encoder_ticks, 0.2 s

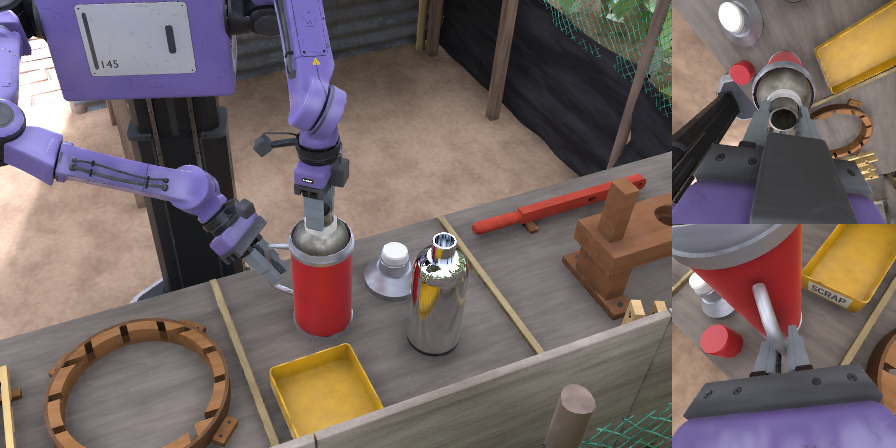R joints 77 -1 71 84 29 37 45, 452 239 108, 34 66 -67, 89 -46 0, 15. L joints 155 4 -9 108 14 -54 72, 476 321 268, -1 0 -100, 93 -37 -1, 39. Torso joints 804. Camera 1413 300 1110, -73 4 -68, 6 100 -1
2928,2032,2854,3006,2382,2474,2555,15,3809,2096,1941,3282,2213,1434,2866,39,804

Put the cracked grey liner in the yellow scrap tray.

2927,2031,2854,3005,2381,2474,2555,0,3885,2087,1936,3259,2245,1321,2902,31,804
